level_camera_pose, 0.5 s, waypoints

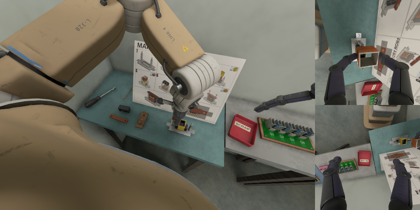R 343 271 138, 0 100 0, -83 0 55, 126, tips 0 -74 146, 0 74 147. L 91 460 275, 7 95 30, 22 -31 93, 46, tips 0 31 145, 0 -32 147. Base. Head 34 55. Camera 1497, 0 82 58, 100 0 0
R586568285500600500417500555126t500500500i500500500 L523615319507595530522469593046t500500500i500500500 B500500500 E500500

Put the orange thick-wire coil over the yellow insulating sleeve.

L529623316508595529523470593032t500485496i500524493
